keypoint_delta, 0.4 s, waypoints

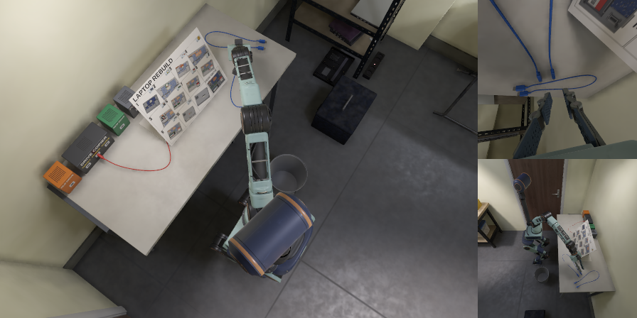R -12 1407 1042, -6 72 69, -100 0 -8, 28. Base. Camera 1501, 0 94 33, 100 0 0

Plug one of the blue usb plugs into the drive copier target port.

R499502509495498501504498501 B500500500
